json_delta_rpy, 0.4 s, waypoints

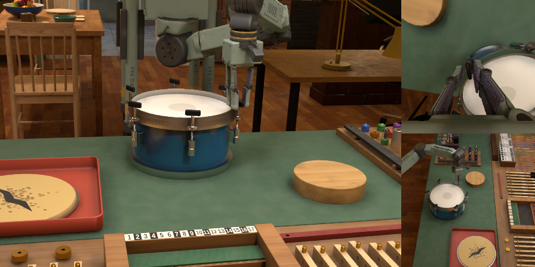R 762 65 182, 0 0 -100, 20 -98 0, 23. Base. Camera 2031 -313 554, -92 21 -33, 20 98 4

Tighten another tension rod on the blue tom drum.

{"arm": {"position": {"x": -0.6, "y": -1.7, "z": 16.1}, "rotation": {"roll": 0.0, "pitch": 0.1, "yaw": 0.3}, "grip": 0.22}, "base": {"forward": -0.1, "left": -0.1, "turn_left": 0.0}}
